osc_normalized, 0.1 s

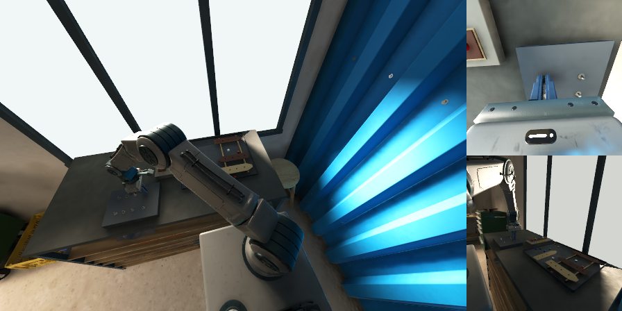R 461 481 51, 0 0 -100, -100 -1 0, 5. Base. Camera -2 132 769, 62 -15 -77, -24 -97 0

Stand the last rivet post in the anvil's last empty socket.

[0.000, 0.002, -0.009, 0.000, 0.000, 0.000, 1.00, 0.000, 0.000, 0.000]
